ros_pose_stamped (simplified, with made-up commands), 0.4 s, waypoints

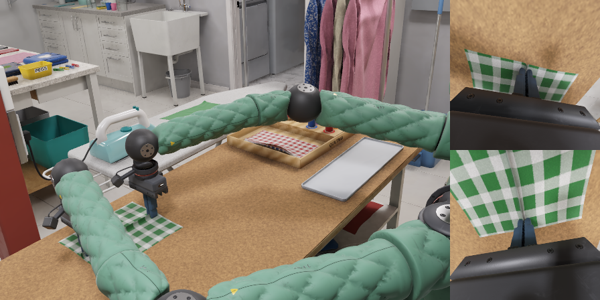R 821 357 13, 0 0 -100, 100 -5 0, 2. L 834 569 13, 0 0 -100, 100 -6 0, 2. Base. Camera -46 1071 706, 58 -70 -42, -79 -61 -5
right_pose: {position: {x: 0.8213, y: 0.3571, z: 0.0131}, orientation: {x: 0.725, y: 0.688, z: -0.001, w: 0.000}}
right_gripper: {position: 0.0021}
left_pose: {position: {x: 0.8337, y: 0.5690, z: 0.0131}, orientation: {x: 0.727, y: 0.686, z: -0.001, w: 0.002}}
left_gripper: {position: 0.0023}
base: {forward: 0.0000, left: 0.0000, turn_left: 0.000}

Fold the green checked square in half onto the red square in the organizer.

right_pose: {position: {x: 0.8214, y: 0.3570, z: 0.0262}, orientation: {x: 0.725, y: 0.688, z: -0.002, w: 0.000}}
right_gripper: {position: 0.0051}
left_pose: {position: {x: 0.8336, y: 0.5694, z: 0.0265}, orientation: {x: 0.727, y: 0.686, z: 0.001, w: -0.001}}
left_gripper: {position: 0.0055}
